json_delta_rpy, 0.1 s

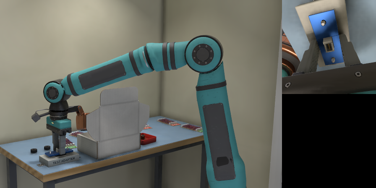R 700 0 46, 0 0 -100, 81 -59 0, 37. Camera 77 1273 498, 23 -96 -17, -97 -24 2

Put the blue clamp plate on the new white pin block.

{"arm": {"grip": 0.46}}
